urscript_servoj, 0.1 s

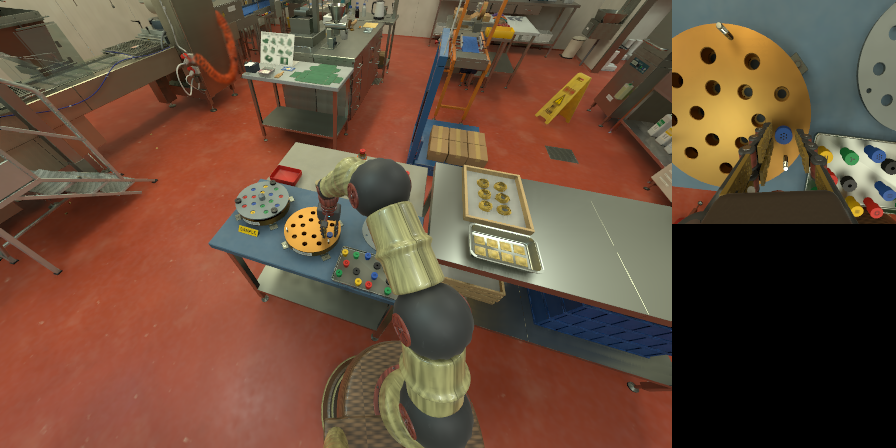R joints -18 32 25 79 0 43 28, 652 204 929, 1 0 -100, -17 -99 0, 36. Torso joints 277. Camera 55 193 1761, 61 -2 -79, -2 -100 0
servoj([-0.3166, 0.5632, 0.4399, 1.3795, -0.0041, 0.7449, 0.4923])
rq_move(186)
set_torso([0.277])

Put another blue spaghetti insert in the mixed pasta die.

servoj([-0.3158, 0.5554, 0.4366, 1.3820, -0.0040, 0.7541, 0.4915])
